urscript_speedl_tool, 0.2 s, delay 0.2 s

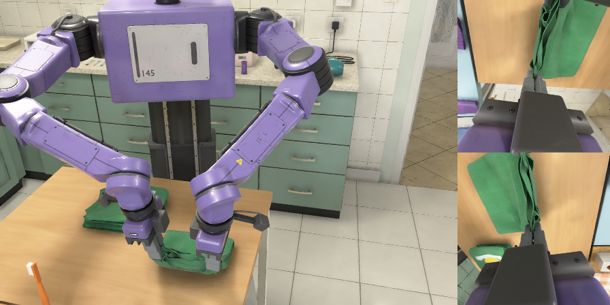R -167 630 692, 13 98 14, -23 17 -96, 8. L -41 629 653, -5 98 18, 23 -16 96, 6. Base. Camera 1504, -1 49 87, 100 2 0

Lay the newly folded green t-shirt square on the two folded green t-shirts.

speedl(in_tool([0.000, 0.000, 0.000, 0.00, 0.00, 0.00]), a=5) # right
rq_move(233) # right
speedl(in_tool([0.000, 0.000, 0.000, 0.00, 0.00, 0.00]), a=5) # left
rq_move(244) # left
set_base([0.000, 0.000, 0.00])
